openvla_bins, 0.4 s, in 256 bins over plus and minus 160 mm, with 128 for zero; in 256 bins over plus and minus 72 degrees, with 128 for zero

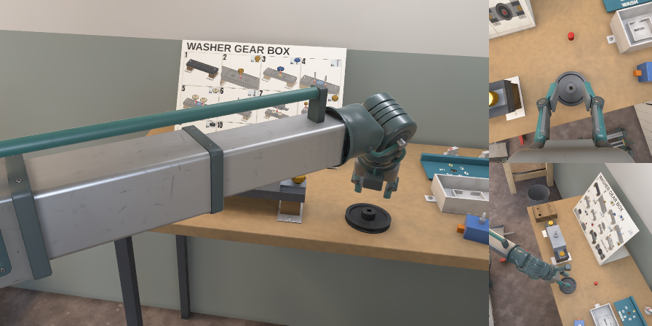R 249 46 820, 20 45 87, 93 19 -32, 42. Camera 507, 2 -88 -47

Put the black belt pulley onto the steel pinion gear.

128 132 131 128 128 128 111
